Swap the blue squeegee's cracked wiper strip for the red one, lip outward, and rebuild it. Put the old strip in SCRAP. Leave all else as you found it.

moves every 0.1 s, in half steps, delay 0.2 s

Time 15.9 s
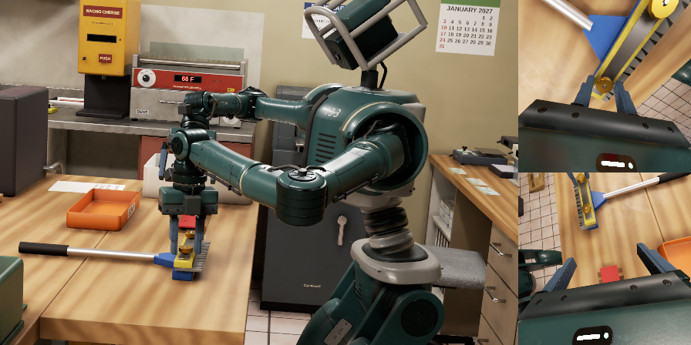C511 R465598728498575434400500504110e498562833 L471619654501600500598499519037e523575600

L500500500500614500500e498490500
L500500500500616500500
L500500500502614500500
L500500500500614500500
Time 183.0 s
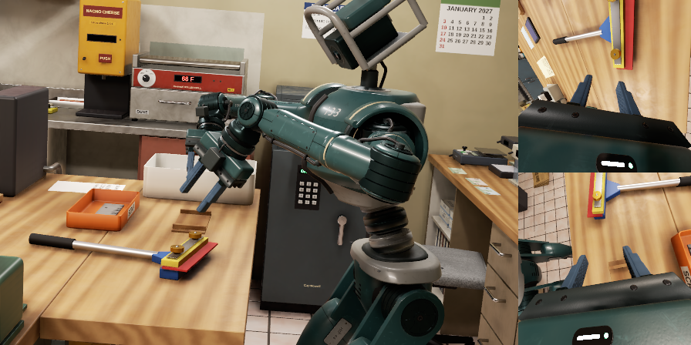C511 R476599734500575434400500500064e506565839 L474590645447583519567554449044e557560585

done
